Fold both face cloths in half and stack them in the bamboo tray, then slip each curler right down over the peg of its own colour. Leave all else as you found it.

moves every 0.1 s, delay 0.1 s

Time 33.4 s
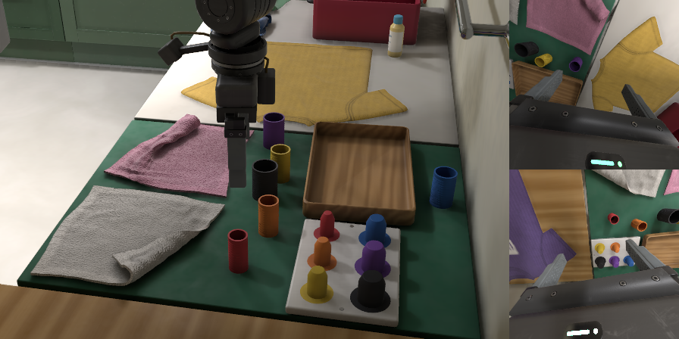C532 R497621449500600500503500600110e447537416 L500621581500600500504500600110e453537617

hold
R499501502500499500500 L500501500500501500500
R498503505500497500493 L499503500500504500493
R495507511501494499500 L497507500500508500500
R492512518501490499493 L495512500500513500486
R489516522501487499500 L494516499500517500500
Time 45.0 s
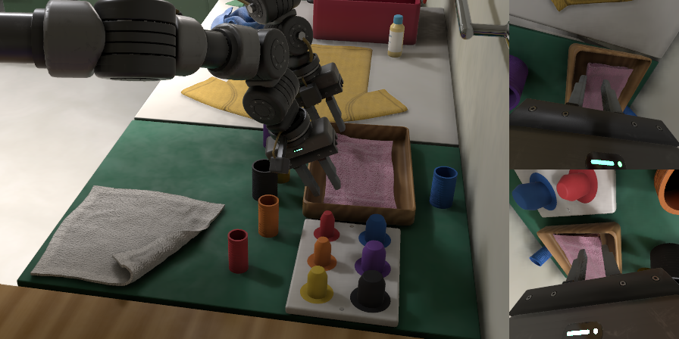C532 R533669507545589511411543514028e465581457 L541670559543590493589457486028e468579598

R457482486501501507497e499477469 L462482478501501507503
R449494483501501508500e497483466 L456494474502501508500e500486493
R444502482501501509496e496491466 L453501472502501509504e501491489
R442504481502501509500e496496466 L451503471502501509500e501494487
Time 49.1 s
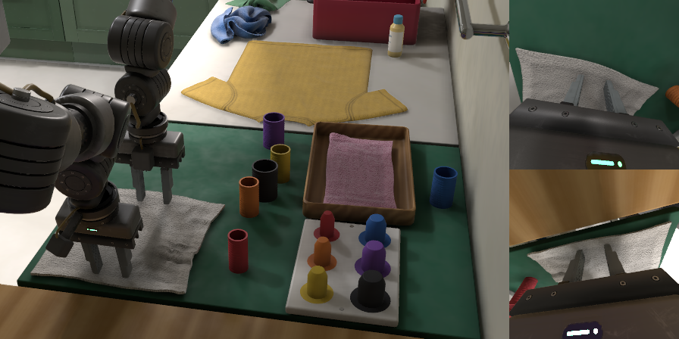C532 R447678462503598517402500520037e444584394 L457679511500600500598500480038e467581563

R501502503 L501502505
R501504501 L501504504
R500507500 L500506502
R500507500 L500506500
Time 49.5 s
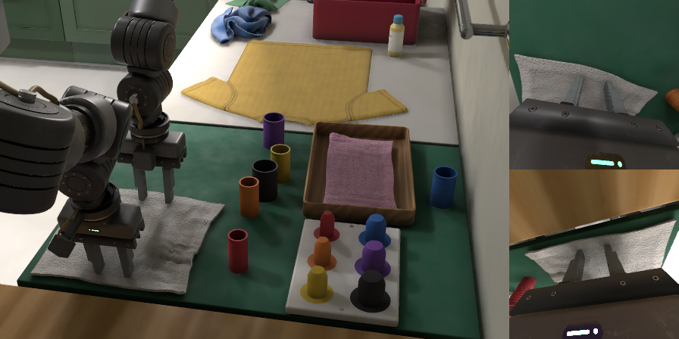C532 R447679463504598517402500520037e445585395 L458680513500600500598500479038e468581565

R500505500 L500505500
R500504500
hold
R500503500500500500490 L500503500500500500490
R500503500500500500490 L500504500500500500490
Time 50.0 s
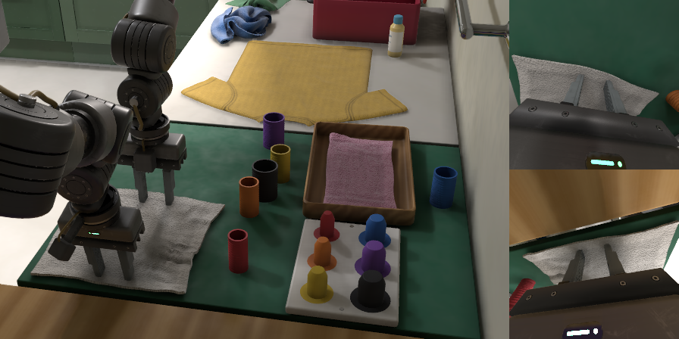C532 R447681463504598517402501520037e445586395 L458681513500600500598500480038e467582565

R500503500500500500490 L500503500500500501490
R500503500500500500490 L500503500500500501490
R501503500500500501490 L500503500500500500490
R501503499500500501490 L500502500500500500490
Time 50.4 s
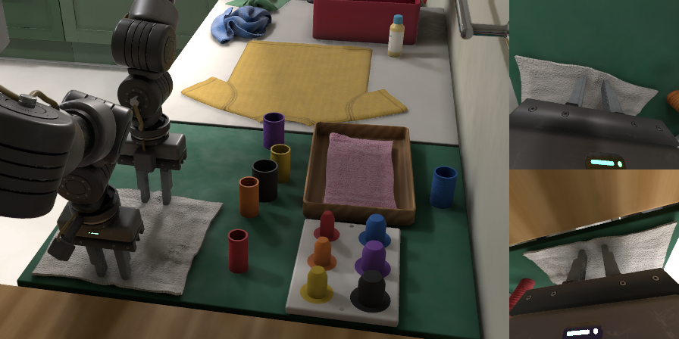C532 R447681463504598517402501520027e445587396 L458681513500600500598500480029e468582565

R501502499500500500490
R500502499500500500491 L500502500500500500490
R500503499499500500495 L500502500500500500490
R500503499499500500495 L500502500500500500494
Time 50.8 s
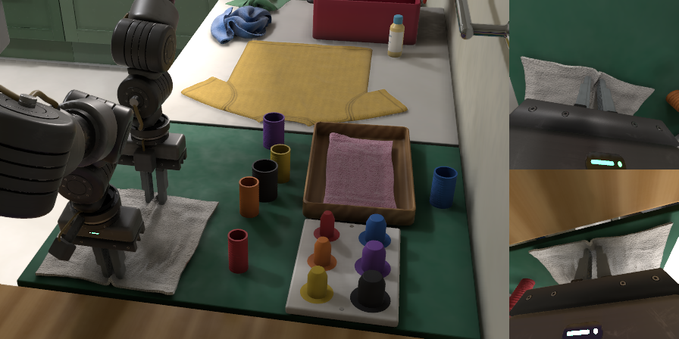C532 R447680463504598517402500520010e445587395 L458681513500600500598500480011e468582565

R500502499500500500495 L500502500500500500495
hold
hold
R501496500499500500500 L502496501
